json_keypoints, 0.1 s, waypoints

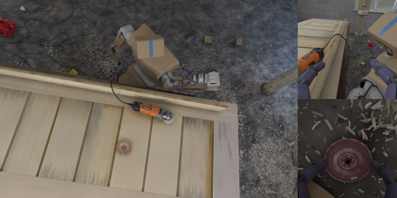R 165 -330 23, 2 -2 -100, -67 -74 0, 93, tips 0 -54 146, 0 56 147. L 131 317 999, 69 -66 -30, -66 -74 11, 92, tips 0 55 146, 0 -54 147. Camera 747 646 2216, -30 -24 -93, -79 60 10
{"right": {"points": [162.3, -328.0, 142.7, 202.6, -288.4, 22.5, 126.5, -372.5, 22.9], "thumb": [0.0, -53.8, 146.0], "index": [0.0, 56.2, 146.6]}, "left": {"points": [48.8, 396.1, 1035.2, 94.2, 275.5, 1004.9, 168.3, 358.2, 992.7], "thumb": [0.0, 54.7, 146.2], "index": [0.0, -53.6, 146.8]}}

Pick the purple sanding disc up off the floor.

{"right": {"points": [162.5, -327.3, 156.9, 198.3, -294.0, 36.6, 131.9, -367.5, 37.3], "thumb": [0.0, -43.5, 146.0], "index": [0.0, 40.2, 147.6]}, "left": {"points": [49.0, 397.0, 1034.2, 94.1, 275.9, 1005.2, 168.6, 358.3, 992.7], "thumb": [0.0, 55.0, 146.3], "index": [0.0, -53.9, 146.7]}}
